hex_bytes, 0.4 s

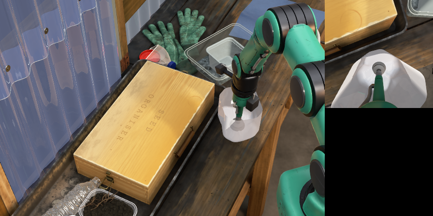R 180 1240 1029, -2 100 7, 71 -3 71, 0. Camera 1276, -3 74 67, 100 3 0

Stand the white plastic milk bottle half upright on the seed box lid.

9776CB42E80A81D724FFF
